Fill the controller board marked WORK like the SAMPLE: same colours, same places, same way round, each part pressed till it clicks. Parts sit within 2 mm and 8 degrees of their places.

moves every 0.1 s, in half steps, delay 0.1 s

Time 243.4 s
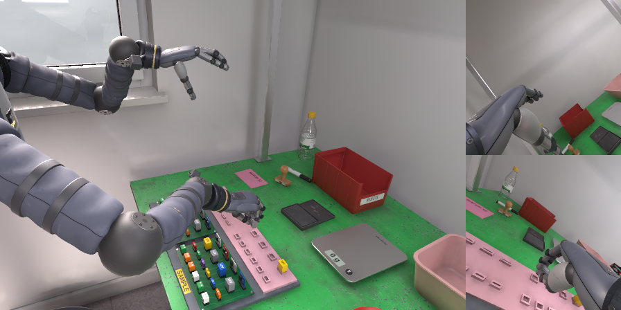C528 R516652441529594517587467537004t512542621i523554624m506567628r489543556l478542551e462590349 L484559471566574513427567485096t515512623i521394624m504394625r487393622l472396602e397588514

R498512501
R498508501
hold
hold
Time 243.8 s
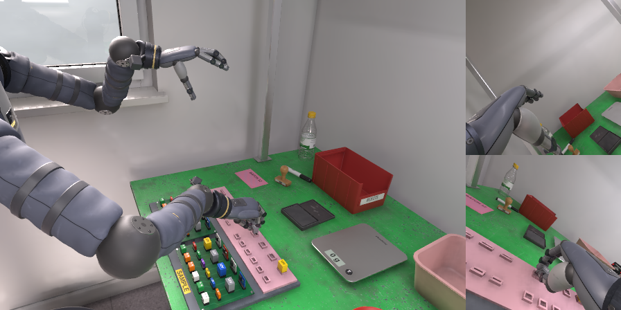C528 R516656441529594517587466537004t512542622i523554624m506567628r489543556l478542551e461591349 L484559471566574513427567485096t515512623i521394624m504394625r487393622l472396602e397588514

hold
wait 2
R502498499497492503500
R502500499493484509500
R501500497494486507500t501507497
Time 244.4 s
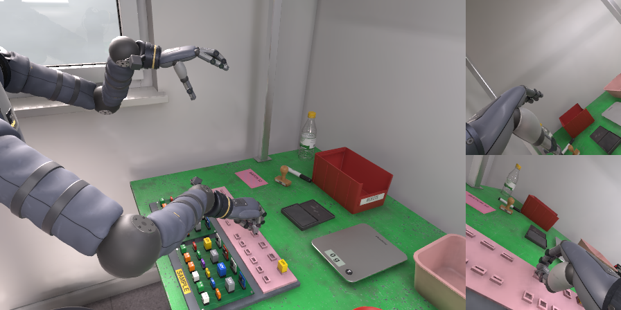C528 R516656441527595517586468541004t512542622i523554624m506567628r489543556l478542551e461591349 L484559471566574513427567485096t515512623i521394624m504394625r487393622l472396602e397589514

R502500499497492503500t501506498
hold
R500498500
hold
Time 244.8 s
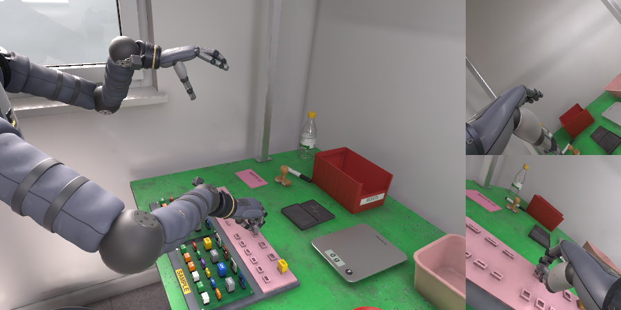C528 R516656441523596516584472546004t512541622i523554624m506567628r489543556l478542551e463588349 L484559471566574513427567485096t515512623i521394624m504394625r487393622l472396602e397588514

hold
R500500500
hold
R500500500498500501500
R503496501494498507500
R506494504490496513500
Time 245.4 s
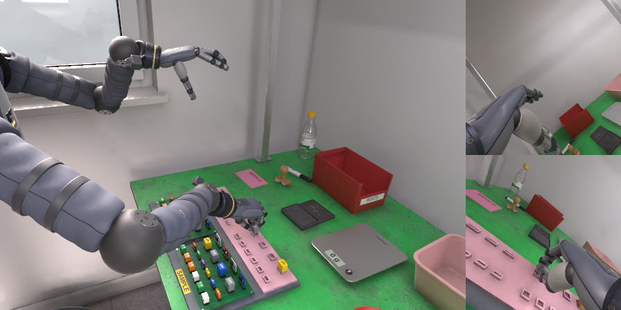C528 R516656440523596515584473546004t512541622i523554624m506567628r489543556l478542551e463588349 L484559471566574513427567485096t515512623i521394624m504394625r487393622l472396602e397589514

R504498505
R501504502494498502500
R495508504485500495500e507494521
R495506509476500490500e510494535
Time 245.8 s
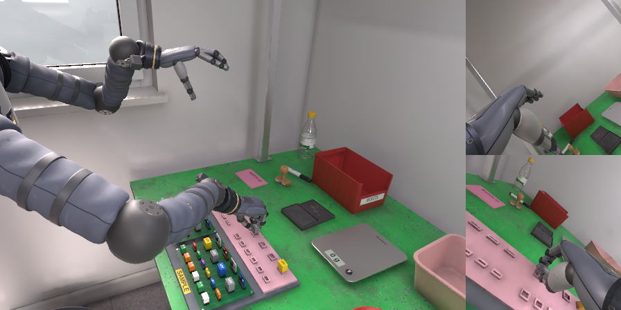C528 R517656441518598510585480549004t512541622i523554624m506567628r489543556l478542551e465585351 L484559471566574513427567485096t515512623i521394624m504394625r487393622l472396602e397589514

R497506508482500492500
hold
R500502500
hold
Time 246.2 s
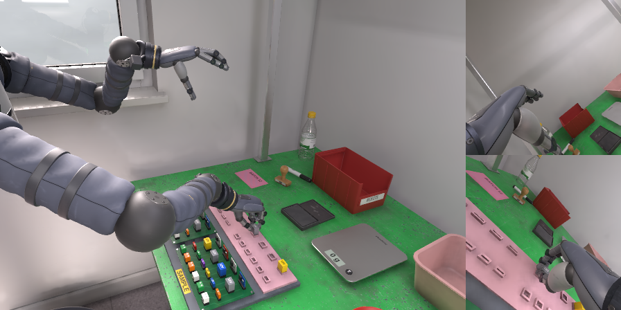C528 R517657442522598500584481551004t512541622i523554624m506567628r489543556l478542551e466585356 L484559471566574513427567485096t515512623i521394624m504394625r487393622l472396602e397589514

hold
hold
R500502500
hold
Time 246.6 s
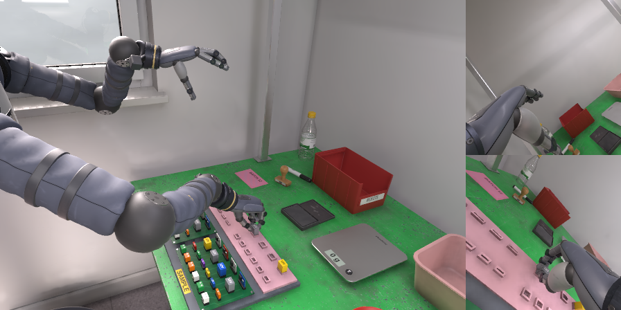C528 R517657442522598500584481551004t512541622i523554624m506567628r489543556l478542551e466585356 L484559471566574513427567485096t515512623i521394624m504394625r487393622l472396602e397589514

R500502500
hold
R498500501
hold
